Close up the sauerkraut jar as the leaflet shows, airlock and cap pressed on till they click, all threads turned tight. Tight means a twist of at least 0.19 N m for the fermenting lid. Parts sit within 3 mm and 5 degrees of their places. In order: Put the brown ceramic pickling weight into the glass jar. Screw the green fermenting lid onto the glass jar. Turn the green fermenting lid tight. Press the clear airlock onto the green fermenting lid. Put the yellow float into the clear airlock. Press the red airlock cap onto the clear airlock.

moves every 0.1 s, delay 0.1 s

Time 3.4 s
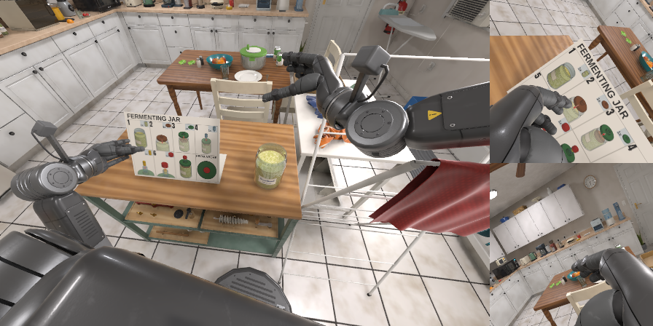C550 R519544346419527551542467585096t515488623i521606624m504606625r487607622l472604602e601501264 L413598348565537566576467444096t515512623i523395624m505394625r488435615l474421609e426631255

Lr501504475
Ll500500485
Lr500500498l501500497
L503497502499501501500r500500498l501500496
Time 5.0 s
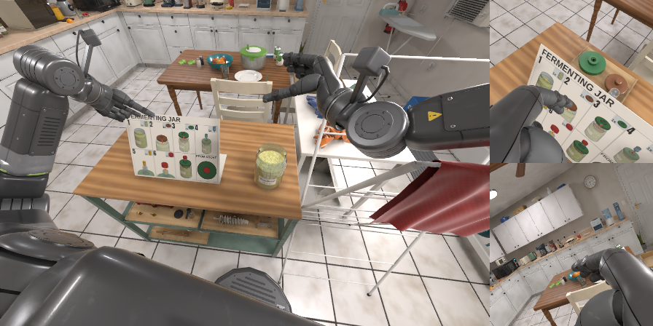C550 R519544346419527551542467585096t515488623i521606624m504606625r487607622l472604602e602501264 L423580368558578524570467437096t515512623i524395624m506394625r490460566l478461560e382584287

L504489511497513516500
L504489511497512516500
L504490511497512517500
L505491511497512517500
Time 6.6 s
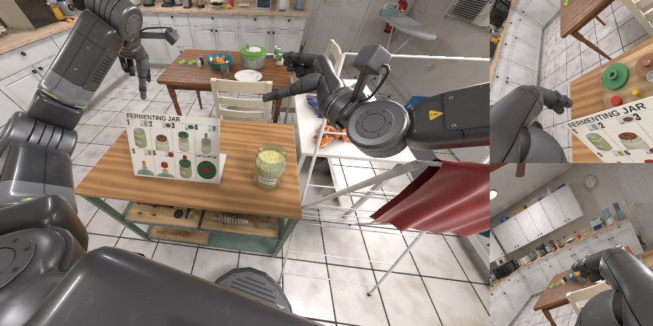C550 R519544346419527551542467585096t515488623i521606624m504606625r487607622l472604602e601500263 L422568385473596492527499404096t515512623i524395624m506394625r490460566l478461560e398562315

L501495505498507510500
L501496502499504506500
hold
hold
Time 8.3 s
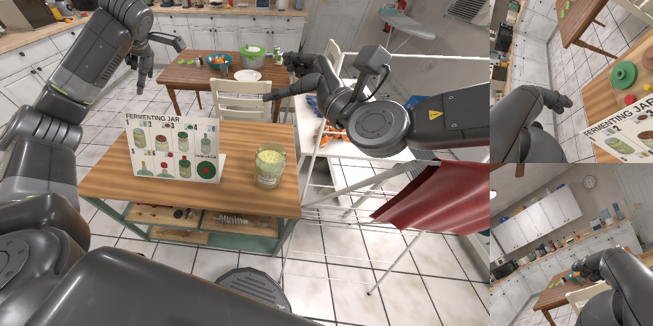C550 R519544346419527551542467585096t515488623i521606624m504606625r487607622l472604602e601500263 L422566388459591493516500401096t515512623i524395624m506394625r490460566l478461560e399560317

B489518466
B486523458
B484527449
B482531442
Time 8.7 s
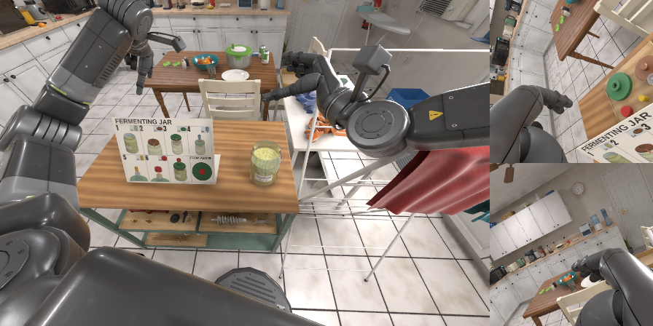C550 R519544346418527551542467585096t515488623i521606624m504606625r487607622l472604602e601500263 L421566387459591493516500401096t515512623i524395624m506394625r490460566l478461560e399560317

B480535435
B478538430
B477541424
B477543422
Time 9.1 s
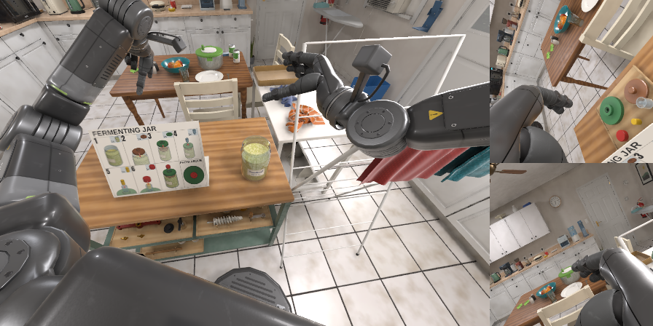C550 R519544346418527551542467585096t515488623i521606624m504606625r487607622l472604602e601500263 L422566388458591493516500401096t515512623i524395624m506394625r490460566l478461560e399560317

R500499499 B476545418
B475546415
B475546415
B474547414
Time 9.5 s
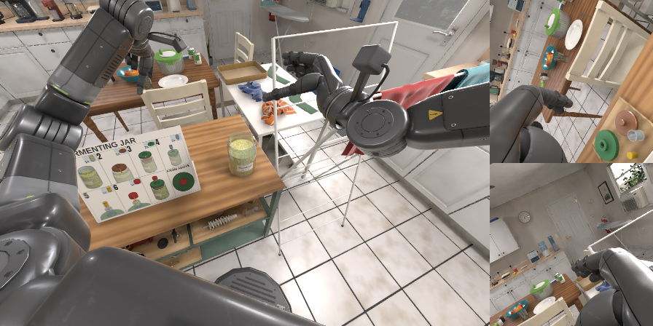C550 R519544346419527551542467585096t515488623i521606624m504606625r487607622l472604602e601500264 L422566388459591493516500401096t515512623i524395624m506394625r490460566l478461560e400560317

B475546416
B476545418
B476544419
B477541424
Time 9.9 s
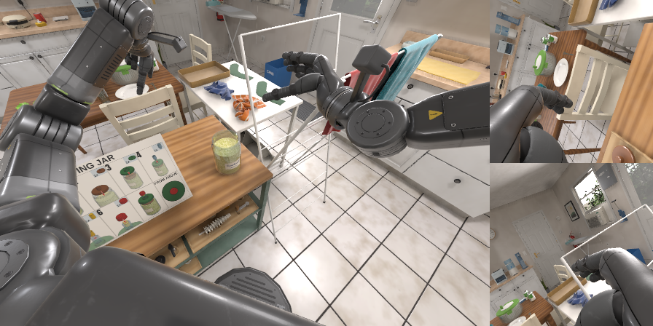C550 R519544346419527551542467585096t515488623i521606624m504606625r487607622l472604602e601500264 L422566388459591493516500401096t515512623i524395624m506394625r490460566l478461560e400560318

B478538429
B480536433
B482532440
B484529447
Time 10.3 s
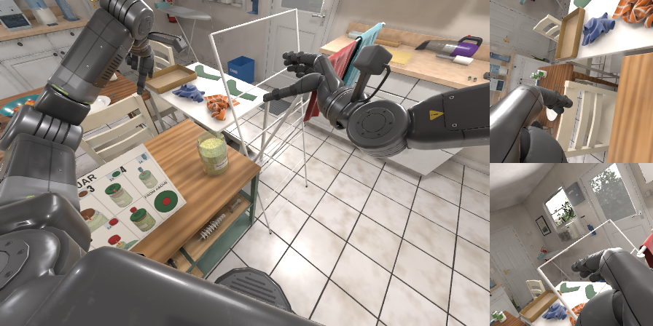C550 R519544346419527551542467584096t515488623i521606624m504606625r487607622l472604602e602501264 L422566388459591493516500401096t515512623i524395624m506394625r490460566l478461560e400560318

B485525454
B488519463
B491515472
B494511480
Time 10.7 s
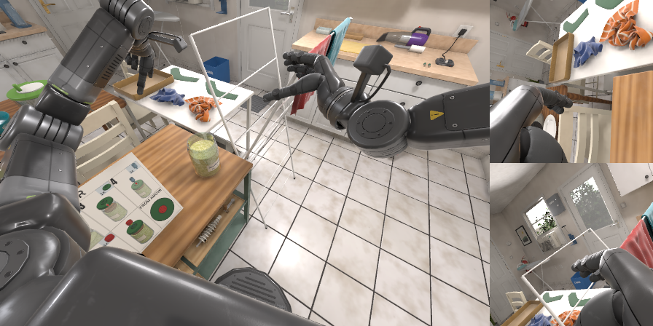C550 R520544346419527551542467585096t515488623i521606624m504606625r487607622l472604602e603501263 L422566388459591493516500401096t515512623i524395624m506394625r490460566l478461560e401560317

B496505490
hold
hold
hold
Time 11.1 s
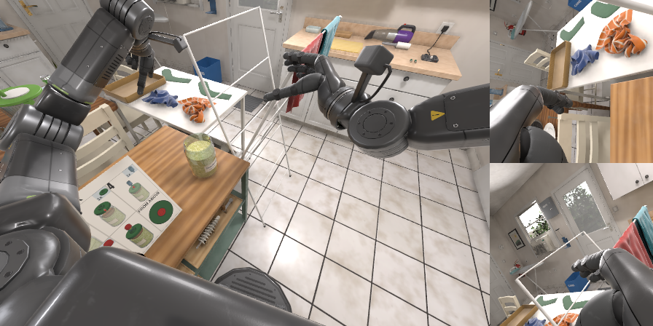C550 R520544346419527551542467585096t515488623i521606624m504606625r487607622l472604602e602501263 L422566388459591493516500401096t515512623i524395624m506394625r490460566l478461560e401560317

hold
hold
hold
hold
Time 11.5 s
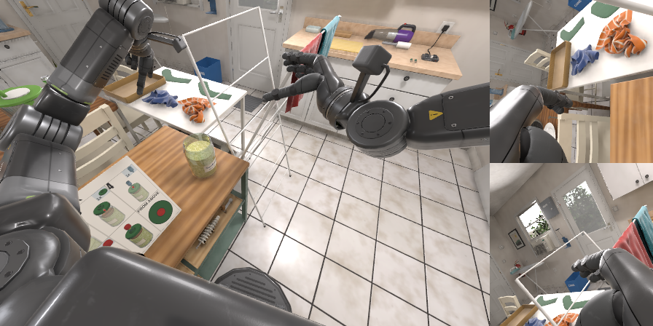C550 R519544346419527551542467585096t515488623i521606624m504606625r487607622l472604602e601500263 L422566388459591493516500401096t515512623i524395624m506394625r490460566l478461560e399560317

hold
hold
L494500503t500495501i500509501m500506500
L484503507t500489501i500514501m500511500
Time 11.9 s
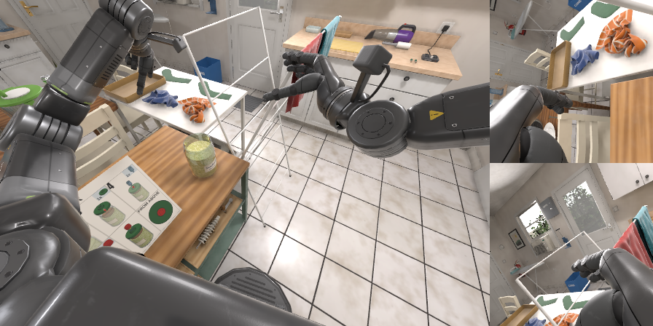C550 R519544346419527551542467585096t515488623i521606624m504606625r487607622l472604602e601500263 L422566388459591493516500401096t515512623i524395624m506394625r490460566l478461560e400560317

L470508512t500489501i500514500m500512500
L460512514t500487500i500511500m500512500
L451515510500499500500t500488500i500512500m500512500
L447516502501496500500t500487500i500513500m500512500
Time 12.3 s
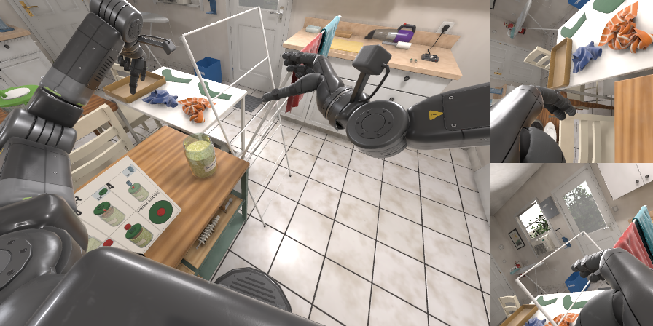C550 R519544346419527551542467585096t515488623i521606624m504606625r487607622l472604602e601500263 L411569392459591493516499401077t515500624i524411625m506407625r490460566l478461560e396561314

R501499498 L449517490502490499500t500487500i500511500m500512500
L453517480502484499500t500490500i500505500m500510500
L457516470502481498500t500497500i500502500m500505500
L460515463502480498500t500498500i500501500m500503500
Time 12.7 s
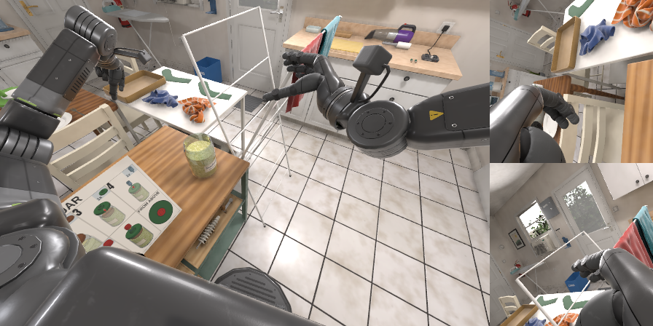C550 R519544346419527551542467585096t515488623i521606624m504606625r487607622l472604602e602500263 L391577390461591489529500404047t515485624i524424625m506421625r490460566l478461560e388562305

L462516457502480499500t500498500i500503500m500502500
L463516454502481499500t501487498i499507499m500507498r500499498l501500498
L464515453501482498500t500499500i500501500m500501500r500499500l501500500
L464515453501481498500t500501500i500498500
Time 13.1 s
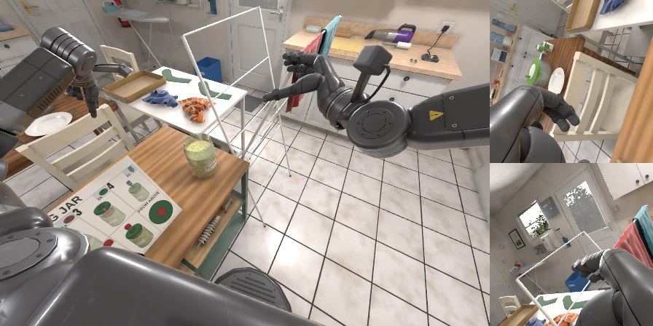C550 R519544346419527551542467585096t515488623i521606624m504606625r487607622l472604602e602501263 L375584374467593482553502415040t515481624i524427625m506426625r490460566l478461559e377558290

L465515454501481498500r500500501l500500501
L465515454501482498500e489469460
L464515453501482498500
L464517454502481498500
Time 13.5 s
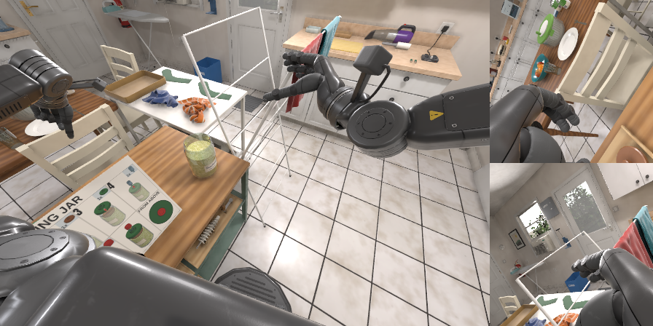C550 R519544346419527551542467585096t515488623i521606624m504606625r487607622l472604602e602501263 L361591356475594476573502432041t515481624i524425625m506425625r490459566l479461560e371545274

L465520456502480498500
L466523459501480498500
L469528466501480498500
L473533473501480499500
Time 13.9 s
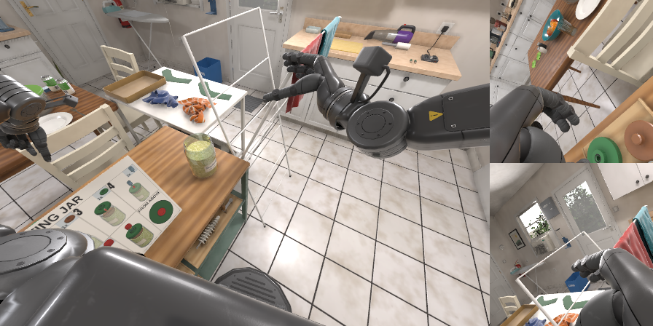C550 R519544346419527551542467585096t515488623i521606624m504606625r487607622l472604602e602501264 L346600338485595473589501454042t515481624i524425625m506425625r490460566l479461560e370537262

L478537482502479499500
L482540488502479500500
L487544496502479500500
L491546501502480501500
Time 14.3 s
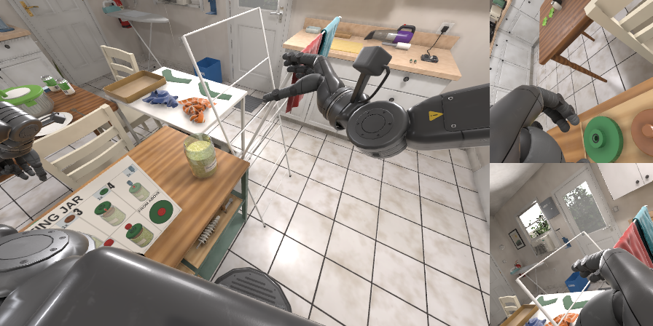C550 R519544346419527551542467585096t515488623i521606624m504606625r487607622l472604602e602501264 L337615330495596472598500481042t515481624i524425625m506425625r490460566l479461560e370539265

L494550507503480501500
L496553510503479501500
L497554513502479501500
L498550513502481501500
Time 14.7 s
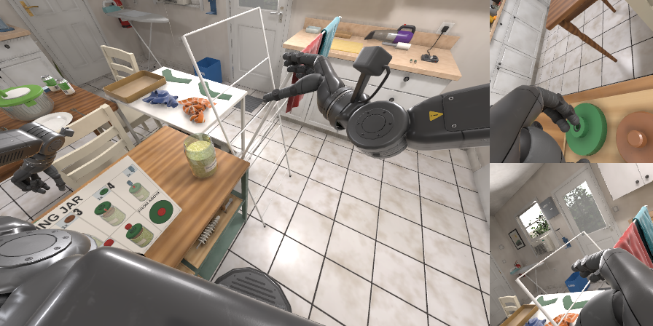C550 R520544346419527551542467584096t515488623i521606624m504606625r487607622l472604602e602501264 L334635332502597475599500510042t515481624i524425625m506425625r490460566l479461560e371551277

L499542510502485501500
L499529507502489501500
L500515503501494500500
hold
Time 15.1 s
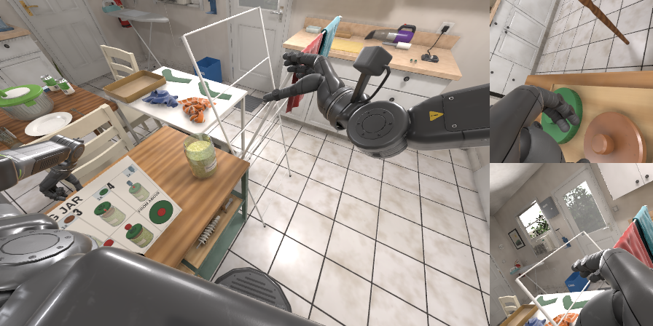C550 R520544346419527551542467585096t515488623i521606624m504606625r487607622l472604602e602501263 L333653336507597478595500532042t515481624i524425625m506425625r490460566l479461560e378566289

hold
hold
hold
hold
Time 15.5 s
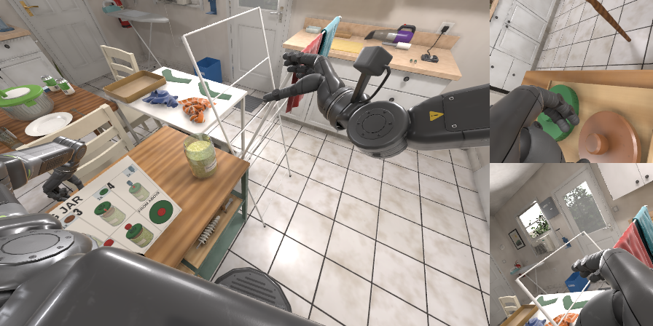C550 R520544346419527551542467585096t515488623i521606624m504606625r487607622l472604602e602501263 L333654337508597479594500534042t515481624i524425625m506425625r490460566l479461560e379568291

hold
L501498501
hold
L501499500
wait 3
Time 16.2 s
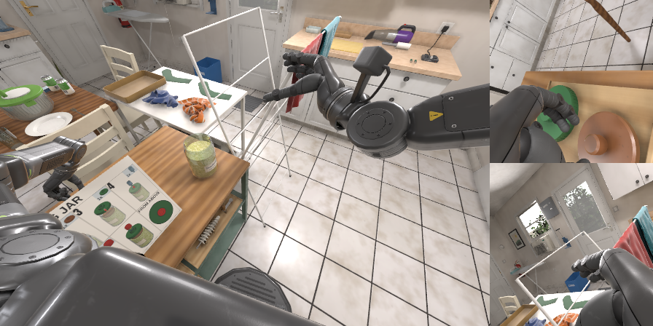C550 R520544346419527551542467585096t515488623i521606624m504606625r487607622l472604602e602501263 L333655337508597479594500534042t515481624i524425625m506425625r490460566l479461560e379568291

L501506499
L500513500
L500518500
L500518500t500497500i500502500m500503500
L501515499501500501500t500492500i500508500m500508500
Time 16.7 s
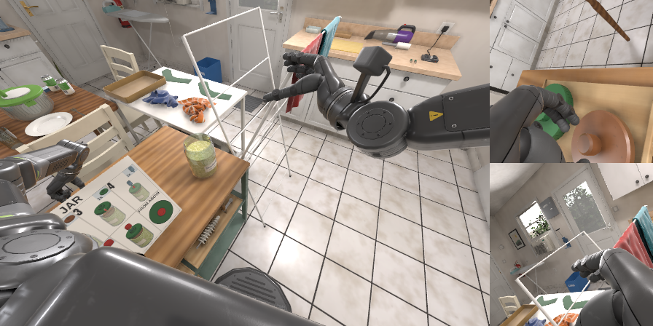C550 R520544346419527551542467585096t515488623i521606624m504606625r487607622l472604602e602501263 L332659337508597479594500534042t515481624i524425625m506425625r490460566l479461560e381572293

L501510498t500488500i500512500m500512500
L501504498t500489500i500511500m500511500
Lt500497499i500501499m500502499
Lt500493498i499501499m500504498r500500498l500500498
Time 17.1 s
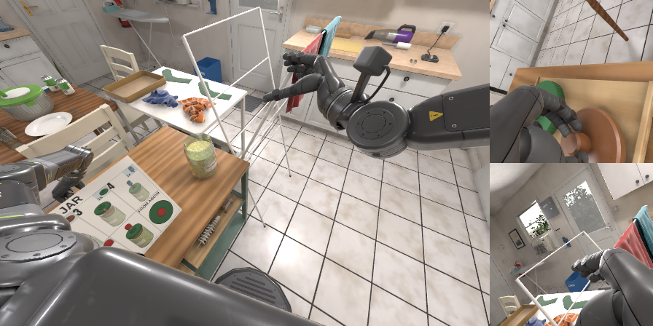C550 R519544346419527551542467585096t515488623i521606624m504606625r487607622l472604602e602501263 L332664337507598479594500534023t515472624i524436625m506434626r490460566l479461560e383575294

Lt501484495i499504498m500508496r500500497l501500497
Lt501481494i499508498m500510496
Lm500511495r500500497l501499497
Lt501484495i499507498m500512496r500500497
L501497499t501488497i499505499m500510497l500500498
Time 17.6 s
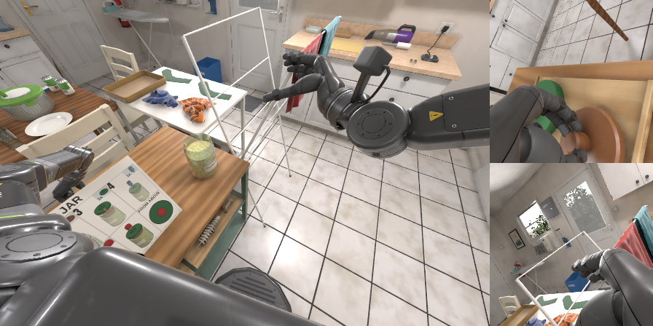C550 R519544346419527551542467585096t515488623i521606624m504606625r487607622l472604602e602501263 L333665337507598479594500534020t515470623i523436624m506434625r490460563l479461557e383575294

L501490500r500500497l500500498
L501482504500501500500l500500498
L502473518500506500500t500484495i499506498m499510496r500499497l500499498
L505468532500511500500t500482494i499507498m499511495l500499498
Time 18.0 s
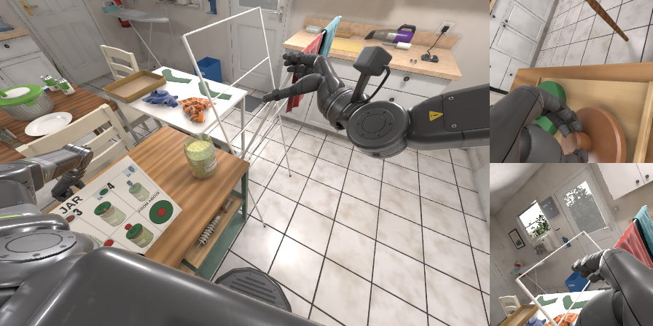C550 R520544346419527551542467585096t515488623i521606624m504606625r487607622l472604602e602501263 L333662337507598479594500533021t516471624i523437625m506434626r490460560l479460554e382574293

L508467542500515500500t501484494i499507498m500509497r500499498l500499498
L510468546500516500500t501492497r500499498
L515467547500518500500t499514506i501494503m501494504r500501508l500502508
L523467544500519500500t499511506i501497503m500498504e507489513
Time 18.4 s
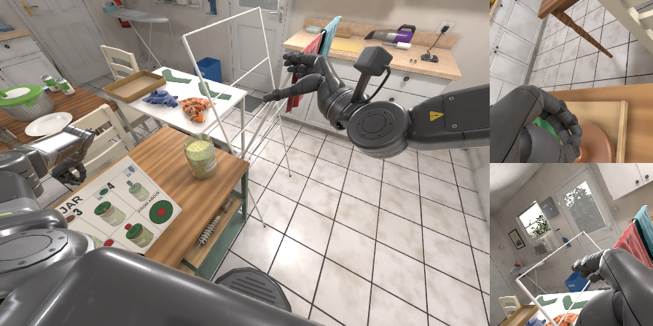C550 R520544346419527551542467585096t515488623i521606624m504606625r487607622l472604602e602501263 L334649353504598478599500516000t516453618i522444623m506446621r490459557l478459552e384571298

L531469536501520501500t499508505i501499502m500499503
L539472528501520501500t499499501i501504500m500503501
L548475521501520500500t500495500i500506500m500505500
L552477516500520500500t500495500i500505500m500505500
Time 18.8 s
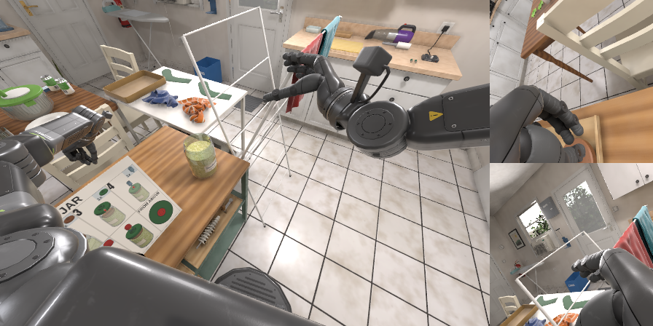C550 R519544346419527551542467585096t515488623i521606624m504606625r487607622l472604602e602501263 L346637368497598478599501488006t515463624i523441625m506444625r490460565l478461560e385567300

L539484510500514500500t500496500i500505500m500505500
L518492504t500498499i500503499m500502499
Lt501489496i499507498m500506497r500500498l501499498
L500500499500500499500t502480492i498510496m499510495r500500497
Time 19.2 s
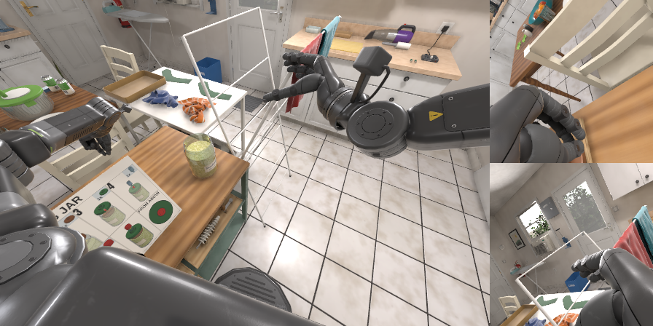C550 R519544346419527551542467585096t515488623i521606624m504606625r487607622l472604602e602501263 L360631374492598479595501469000t515459624i524447626m506449626r490460566l478461560e382564298

Ll501499497
Lt500491497i499504498m499504498r500500497l501500497
Lt500499500i499501500m500501500r500500497
L498499496500499500500t499502500i500498500m500498500r500500498l500500499
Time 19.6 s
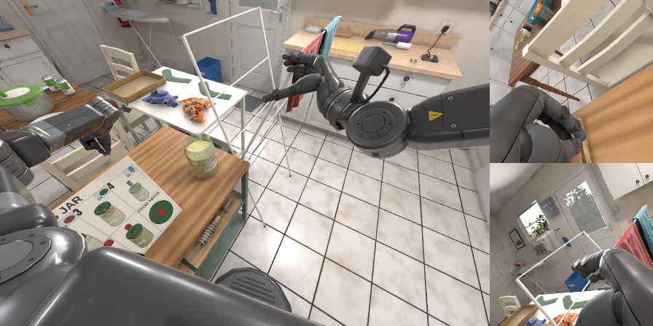C550 R519544346419527551542467585096t515488623i521606624m504606625r487607622l472604602e602501263 L360632373493598479595500469000t516455623i524449625m506451625r490460562l479460557e383564298

L493501491500496500500t499511501i502490501m500488501r500500501l500500501
L485504483500491500500t499521501i502482501m500480501r499499504
L476508474500486500500t500524500i501478500m500478500r500500504l500500502
L470511466500484500500t500517500i499485500m500485500r500499503l500500502
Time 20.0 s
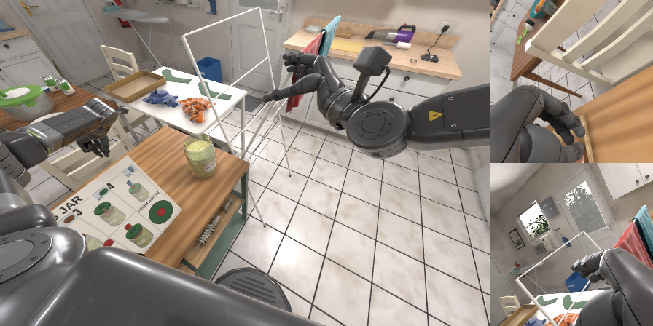C550 R519544346419527551542467585096t515488623i521606624m504606625r487607622l472604602e602501263 L358633370494598479597500475011t515465625i526440626m506440626r490460562l479460557e382564297

L467516459500483500500i498492499r500500502
L468520457500482500500t500502500m500497500l500500502
L469524456500482500500
L472526460500482500500l500501501
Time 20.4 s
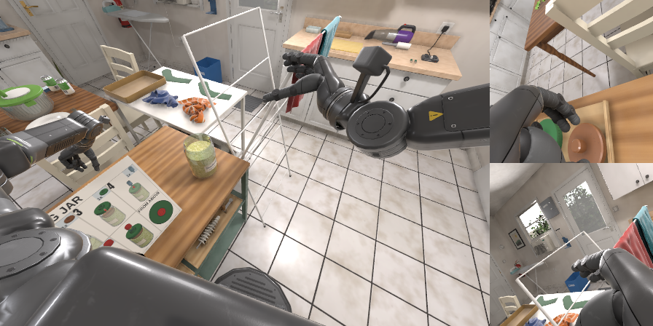C550 R519544346419527551542467585096t515488623i521606624m504606625r487607622l472604602e602501263 L345639356499598478600500498042t515482624i524425625m506425626r490460566l479460559e378563292

L476526466499482500500
L482524474499484500500
L487519482500487500500
L492512489500491501500
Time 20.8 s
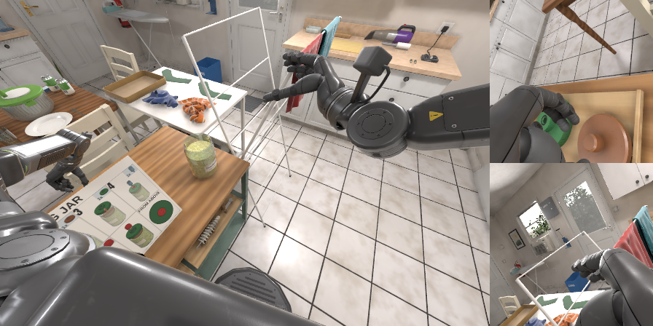C550 R520544346419527551542467585096t515488623i521606624m504606625r487607622l472604602e602501264 L335650342505597478598500522042t515482624i524424625m506424626r490460566l478461560e378566291

hold
hold
L501498499
hold
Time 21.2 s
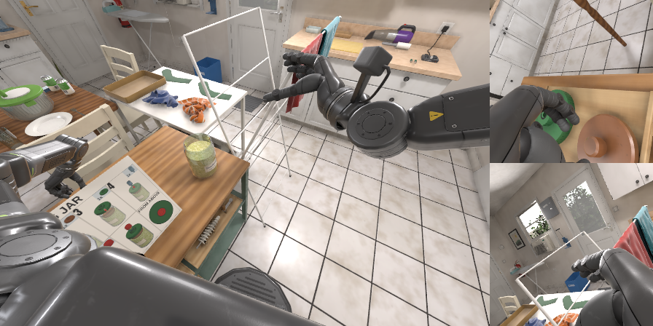C550 R520544346419527551542467585096t515488623i521606624m504606625r487607622l472604602e602501263 L333654339506597479595500530042t515482624i524424625m506424626r490460566l478461560e380568292

hold
L501507499
L501515498
L502521497500500499500
L502521497
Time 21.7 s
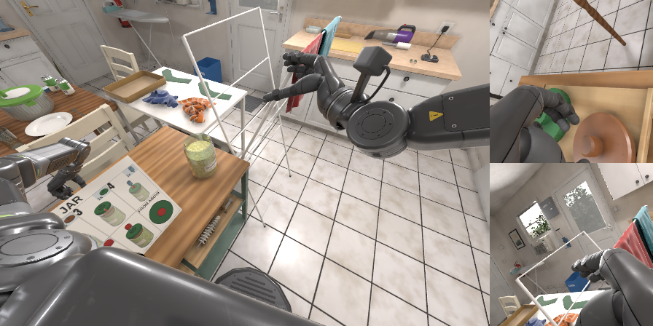C550 R519544346419527551542467585096t515488623i521606624m504606625r487607622l472604602e602501263 L333658339506597478595500530042t515482624i524424625m506424626r490460566l478461560e380570293

L502517497
L502512498
hold
L501501499
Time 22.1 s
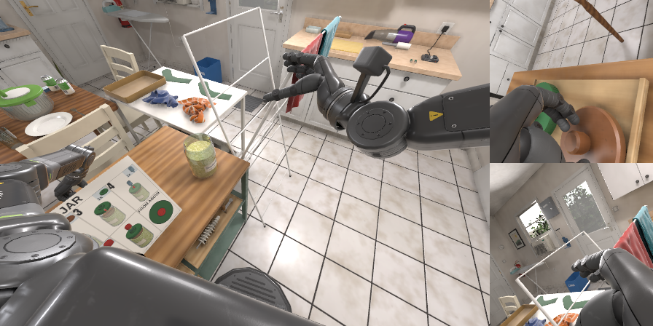C550 R519544346419527551542467585096t515488623i521606624m504606625r487607622l472604602e602501263 L333665338507597478595499530042t515482624i524424625m506424626r490460566l478461560e383575295

hold
Lt500495500i500505500m500505500
hold
Lt500495500m500505500
Lt500496500i500505500m500506500
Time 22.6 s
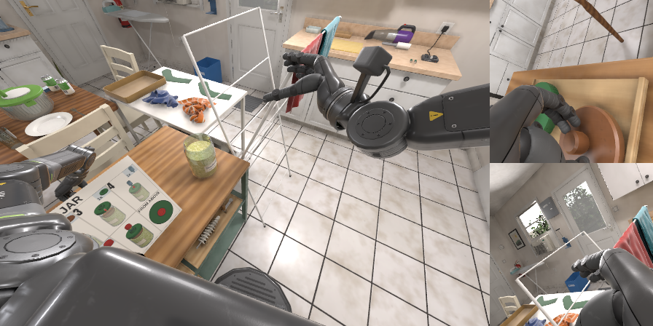C550 R520544346419527551542467585096t515488623i521606624m504606625r487607622l472604602e602501263 L333665338507597478595500530034t515478624i524429625m506429626r490460566l478461560e383576295

Lt500496500m500505500
Lt500496500i500505500m500506500
Lt500496500i500505500m500501500
Lt500495500i500505500
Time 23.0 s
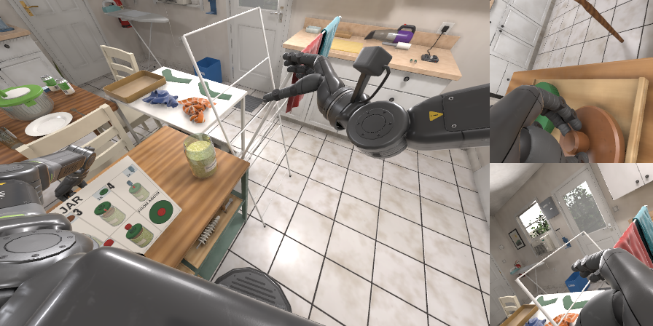C550 R519544346419527551542467585096t515488623i521606624m504606625r487607622l472604602e602501263 L333665338507597478595500530025t515473624i524434625m506433626r490460566l478461560e383576295

Lt499500500i500505500m500500499
Lt500495499i499502500m500504499
Lt501485496i498507498m500510497r500500498l500499498
Lt502475491i498511496m500514495r500500497l501500497
Ll501499497
Lt502475491i498512496m499514495r500500497l501499497
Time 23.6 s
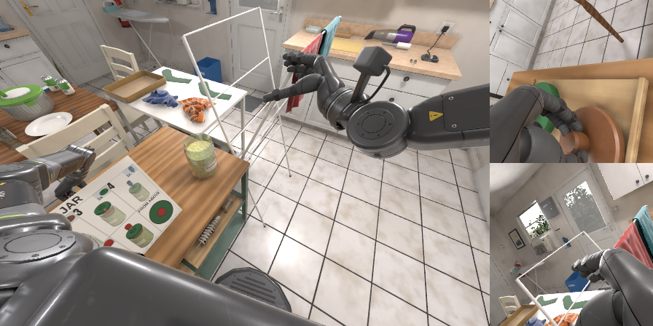C550 R520544346419527551542467585096t515488623i521606624m504606625r487607622l472604602e602501263 L333665338507597479595500530020t515471624i523437625m506434626r490460564l478461558e383576295

Li498513496m499515494r500500497
Lt502475491l500500498
Lt502474490r500500497l500500498
L501497499t502473490i498513495m499515494l500500498
L501492499r500499497l500499498
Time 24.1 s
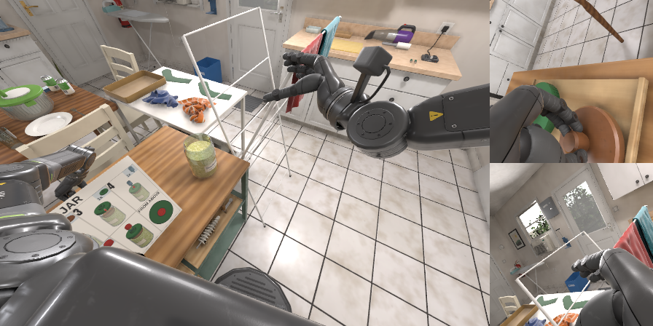C550 R520544346419527551542467585096t515488623i521606624m504606625r487607622l472604602e602501263 L333665338507597478595500530020t515470624i524437625m506435626r490460560l479460555e383576295

L501485499l500499498
L500478500
L501476502500501500500t503472489r500499498l500499498
L504475512500504500500
